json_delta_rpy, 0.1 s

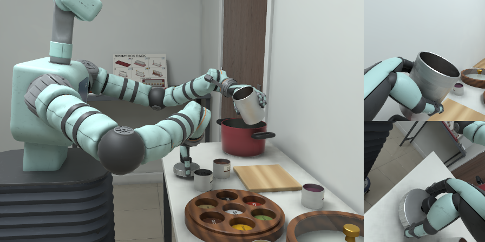R 426 -147 24, 1 1 -100, 1 100 1, 70, tips 12 -1 104, 18 82 106, 3 82 105. L 630 -94 192, -2 -77 -63, -85 35 -40, 61, tips 13 -4 104, 18 -76 105, 4 -78 105. Base. Camera 305 -1135 411, 11 97 -24, 99 -11 0

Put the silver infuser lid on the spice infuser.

{"right": {"position": {"x": 7.7, "y": -0.7, "z": 18.9}, "rotation": {"roll": 0.5, "pitch": -2.7, "yaw": 2.2}, "grip": 0.69}, "left": {"position": {"x": -2.6, "y": -10.8, "z": -11.5}, "rotation": {"roll": 0.1, "pitch": -1.4, "yaw": -3.2}, "grip": 0.57}}
